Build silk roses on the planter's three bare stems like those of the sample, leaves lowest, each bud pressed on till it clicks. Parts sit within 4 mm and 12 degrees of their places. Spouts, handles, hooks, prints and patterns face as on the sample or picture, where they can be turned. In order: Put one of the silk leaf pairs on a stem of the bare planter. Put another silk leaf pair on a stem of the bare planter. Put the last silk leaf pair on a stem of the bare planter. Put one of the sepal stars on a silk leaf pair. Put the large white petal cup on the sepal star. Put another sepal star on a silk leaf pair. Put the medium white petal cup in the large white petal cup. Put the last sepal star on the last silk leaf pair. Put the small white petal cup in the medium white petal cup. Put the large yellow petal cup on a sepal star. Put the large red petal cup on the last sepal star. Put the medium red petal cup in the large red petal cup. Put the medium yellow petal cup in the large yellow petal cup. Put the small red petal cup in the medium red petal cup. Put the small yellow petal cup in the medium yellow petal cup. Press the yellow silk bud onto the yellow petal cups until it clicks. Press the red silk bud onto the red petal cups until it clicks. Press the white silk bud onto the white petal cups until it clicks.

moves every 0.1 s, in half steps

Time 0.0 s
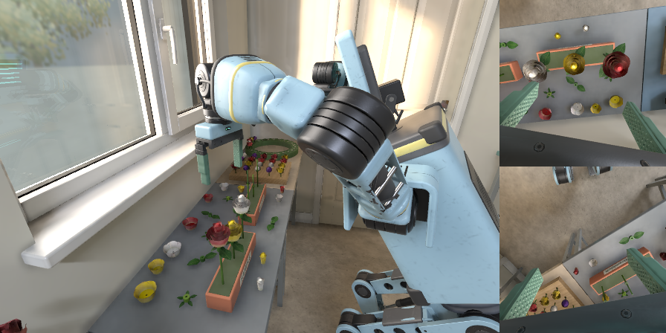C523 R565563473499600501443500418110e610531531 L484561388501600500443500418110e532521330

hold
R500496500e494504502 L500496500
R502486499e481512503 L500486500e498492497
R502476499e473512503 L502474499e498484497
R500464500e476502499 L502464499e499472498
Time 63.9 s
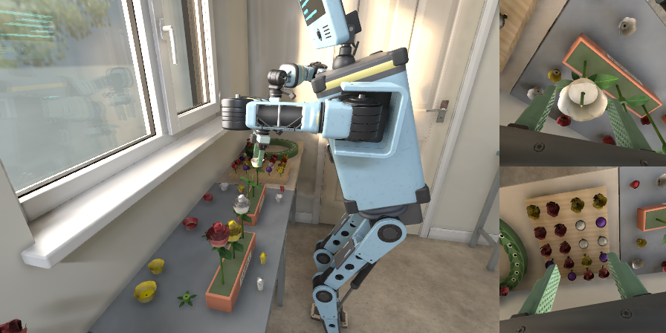C523 R529570561491600501482500402062e591515610 L506601505483598496522500402068e491534436

R475524487501496502500 L500474500
R457544477501494502500 L496470493
R439560467501492502500 L488478477
R428570460499490503500 L473484453499500498500
R427572459500490504500e414506469 L457488428
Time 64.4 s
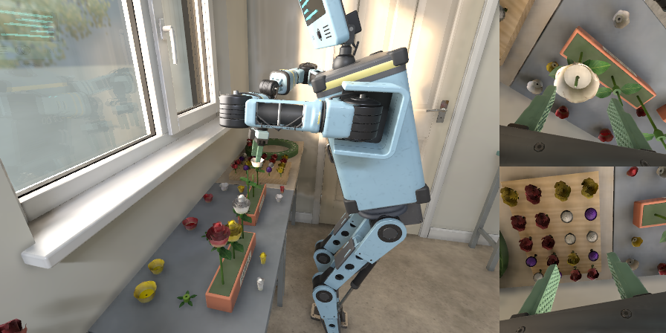C523 R516583554490599501488500401062e575515606 L503595500483598496521500402068e489531430

R427572459500488504500e412512461 L448494414500500496493
R427570459500488504500e416520461 L445502409501500494500e488498394
R428574460500488504500e420532458 L442510409502500492490e494504393
R425570460499486506500e426532454 L438510413503502493500e503504399
R427574459499486503500 L440524415500502493493e508514408
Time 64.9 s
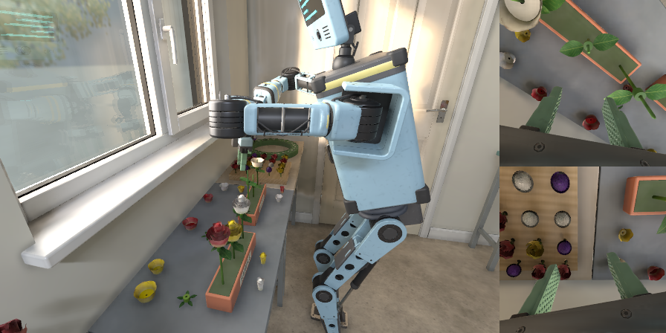C523 R496603543487599500500500400062e553521595 L488596477489599498521500402053e486531402

R425570460500488504500 L439530418500502493500e513516416
R425572460500488504500 L441542421500502493494
R426572461499488506500 L443550427500504493500
R426570461499488506500 L447562434500504493496
R429568462500490504500 L451572441500502493500
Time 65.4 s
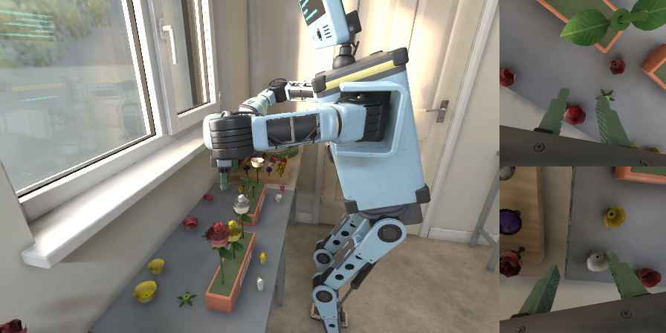C523 R476622532484599498511500401062e536535579 L472608456496600499518500402036e490538383

R439560467500492504500 L458580444501502494500
R453544475499494503500 L465584444502502496500e511532476
R473524487 L469582444501502497500
R490508495 L471576443
L475564449
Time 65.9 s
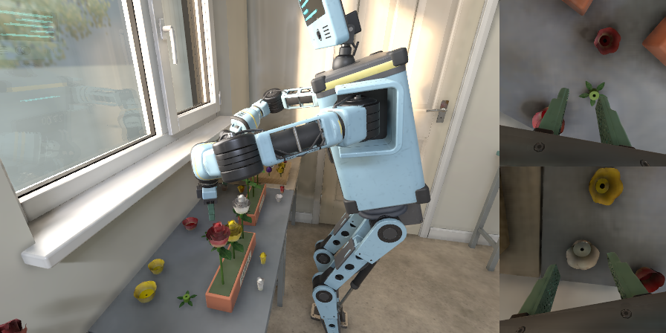C523 R465632526483599497516500401062e530544568 L462630441500600500516500401036e494547377

R500500500 L481548462
L487528480
L496512493
hold
hold
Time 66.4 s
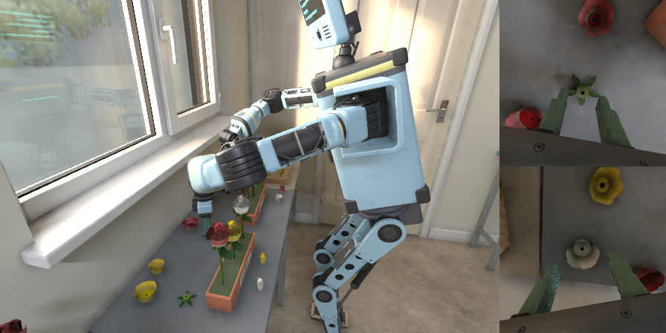C523 R465632526483598497516500401062e530544568 L459637435500600500516500401036e495550375

L500516500
L498532501
L498530501
L498516501
L500508500
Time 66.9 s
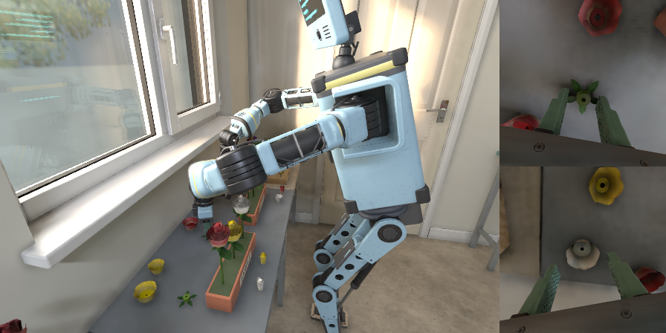C523 R465632526483598497516500401062e530544568 L459643436500600500517500401036e495553377

L502506499
hold
hold
L498500501500502500478
hold
